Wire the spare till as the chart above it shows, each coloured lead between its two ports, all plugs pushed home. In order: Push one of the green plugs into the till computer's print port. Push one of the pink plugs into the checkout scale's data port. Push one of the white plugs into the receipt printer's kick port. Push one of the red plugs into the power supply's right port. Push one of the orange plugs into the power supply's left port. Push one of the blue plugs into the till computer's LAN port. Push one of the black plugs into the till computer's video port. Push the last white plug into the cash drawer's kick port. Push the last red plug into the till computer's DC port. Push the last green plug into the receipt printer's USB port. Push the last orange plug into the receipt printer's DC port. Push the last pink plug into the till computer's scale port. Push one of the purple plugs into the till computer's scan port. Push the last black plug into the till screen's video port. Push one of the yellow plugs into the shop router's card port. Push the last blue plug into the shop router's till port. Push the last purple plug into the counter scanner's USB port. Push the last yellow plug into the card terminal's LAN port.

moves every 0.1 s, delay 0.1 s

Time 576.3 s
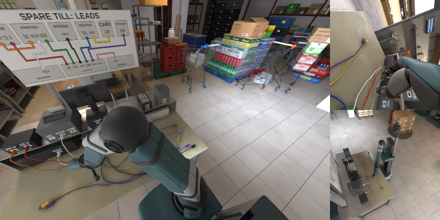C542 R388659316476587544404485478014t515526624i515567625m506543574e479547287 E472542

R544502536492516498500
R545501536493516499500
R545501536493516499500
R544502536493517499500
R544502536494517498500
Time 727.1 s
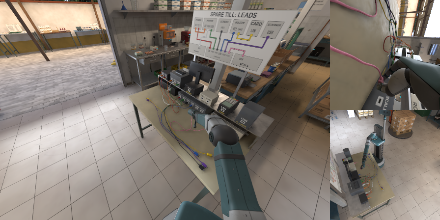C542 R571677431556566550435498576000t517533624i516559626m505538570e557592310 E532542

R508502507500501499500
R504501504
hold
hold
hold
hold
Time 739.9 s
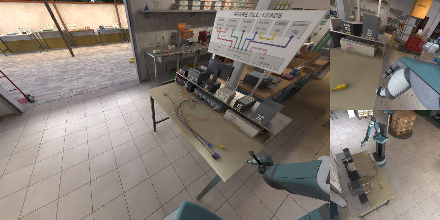C542 R624657317490588546596497526018t515524624i515570626m506543575e571538249 E532542

R500500500 B500500560
B499500550
B499500534
B500500516
R501500499
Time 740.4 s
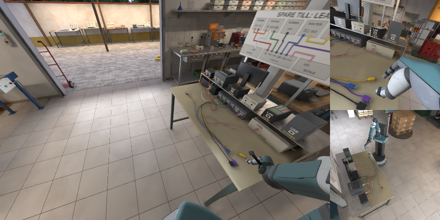C542 R624657316490588546596497526018t515524624i515570626m506543575e571538249 E532542

hold
R500500500
hold
hold
R504508505
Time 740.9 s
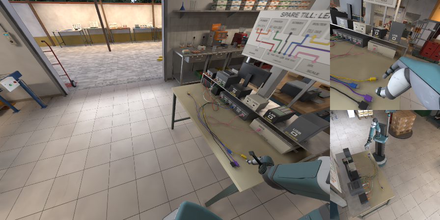C542 R624657316490588546596497526018t515524624i515570626m506543575e571538249 E532542

R508515509
R510516511
R509513509
R504507504
R502502501
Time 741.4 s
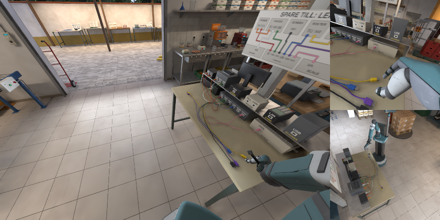C542 R627664320490588546596497526018t515524624i515570626m506543575e577541256 E532542

hold
hold
hold
R493510506500499501500t500505500i500494500
R487521514501497502500
R483529520501496502500t500505500i500493500
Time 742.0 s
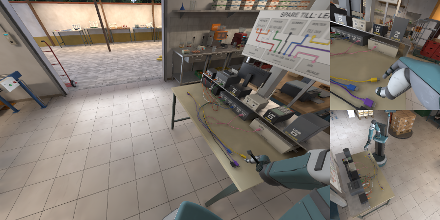C542 R627665322489588546596498527017t515524624i515569626m506543575e579543258 E532542

R481533521501495502500t500505500i501494500
R484531516500496501500t500504500
R489527511500497501500t500504500
R494522506t500504499i501494498m500500499
R498517502t500502500i500500499
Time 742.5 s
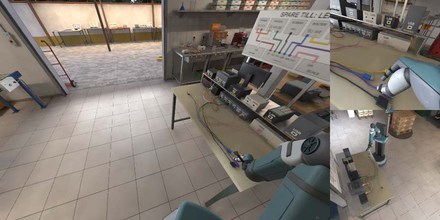C542 R619681330484587546594500534005t515532624i516561626m506543575e585553272 E532542

R499513500
R500509500i499503501
R500505500
hold
Rt499499500m500500501
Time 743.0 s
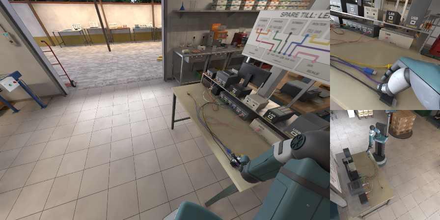C542 R618688331483587546594500534003t516534624i516560625m506543574e588558277 E532542

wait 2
Rt499504500i501494500
hold
Ri501494500
Rt499505500i500494500
Rt499505500
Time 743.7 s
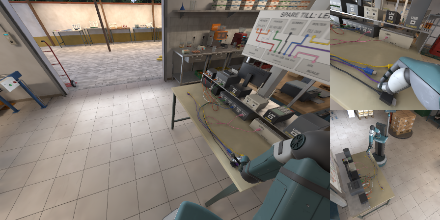C542 R618688331483587546594500534000t516537624i516555626m506543575e588558277 E532542

Rt499505500i501494499
Rt499507500i501494499
Rt499508499i500499499
R502501500t500507498i501495499m500500499
R504502501t500512496i501492497m500500497
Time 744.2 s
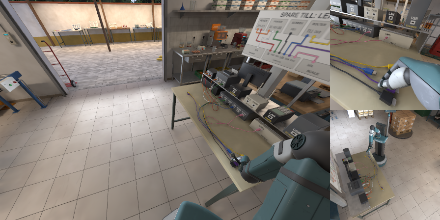C542 R618687331483587546594500534000t516540626i517550625m506543575e588557277 E532542

R506501501498499499500
R509501500495497498500m500500497
R511500499493495497500m500500497
R512500496491494496500m500500497
R513500493491494496500m500500497
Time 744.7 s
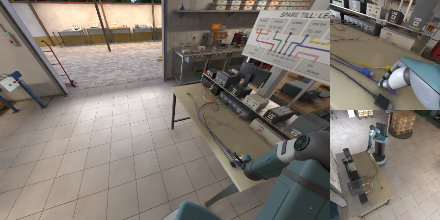C542 R622687330484591538592500539000t516541625i517551625m507543570e589557276 E532542

R511500490492495496500t500510497m500500497
R509501491494496497500m500500497
Ri502491497m500500497
Rt500510497m500501498
hold
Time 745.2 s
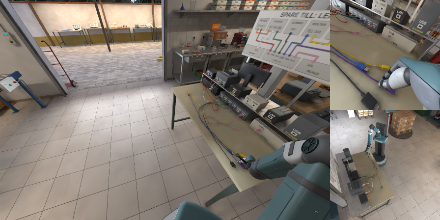C542 R626687327486595527589500545000t516541625i517551626m507543566e590556273 E532542

Rm500501499
Rt499508498i500494498m500501500
Rt499498499i499504500m500499504
Rt499487499i498515501m500500506
Rt499487499i498519501m500500506
Rt499484499i498521500m500500506
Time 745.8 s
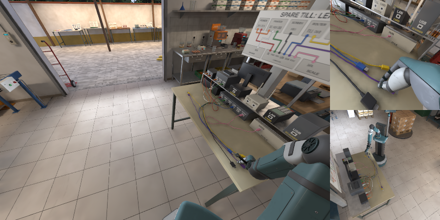C542 R626687327486595527589500545000t516536625i516556626m507544569e590556273 E532542

Rt499487499i499516498m500500502
Rt499489499i499511498m500500502
Ri499507498m500500501
Ri500498500
Ri500495501
